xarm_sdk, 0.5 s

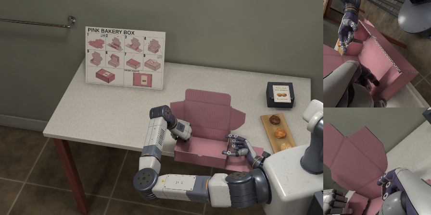R 460 120 72, 45 89 -4, 89 -45 5, 51, tips 22 2 125, 16 93 126, 6 43 72, -10 40 65, -22 40 58. L 554 304 61, 39 0 -92, 45 87 19, 16, tips 15 -26 125, 15 -71 126, 6 -44 74, -10 -40 66, -22 -39 60. Camera -641 586 1540, 69 -12 -72, -22 -97 -5
right.set_servo_cartesian([459.9, 119.9, 72.5, 128.5, -86.3, 115.0])
right.set_gripper_position(452)
right.move_thumb(21.8, 2.4, 124.8)
right.move_index(16.5, 93.5, 125.7)
right.move_middle(6.3, 43.3, 72.3)
right.move_ring(-9.7, 40.2, 64.5)
right.move_little(-21.6, 39.6, 58.0)
left.set_servo_cartesian([553.8, 303.5, 61.0, 168.4, 19.8, 148.9])
left.set_gripper_position(140)
left.move_thumb(14.6, -26.5, 124.5)
left.move_index(14.8, -71.0, 125.9)
left.move_middle(6.4, -43.6, 74.2)
left.move_ring(-9.7, -40.0, 66.2)
left.move_little(-21.6, -38.9, 60.0)

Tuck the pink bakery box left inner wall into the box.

right.set_servo_cartesian([460.6, 121.0, 67.6, 131.5, -86.0, 112.0])
right.set_gripper_position(469)
right.move_thumb(15.4, -0.1, 124.3)
right.move_index(14.5, 92.6, 125.7)
right.move_middle(6.4, 43.4, 71.7)
right.move_ring(-9.8, 40.0, 63.8)
right.move_little(-21.4, 39.7, 58.0)
left.set_servo_cartesian([555.3, 306.4, 46.3, 164.2, 19.4, 147.5])
left.set_gripper_position(129)
left.move_thumb(14.4, -26.7, 124.6)
left.move_index(14.7, -67.8, 124.9)
left.move_middle(5.8, -43.6, 74.7)
left.move_ring(-9.9, -40.1, 66.8)
left.move_little(-21.4, -38.9, 60.0)
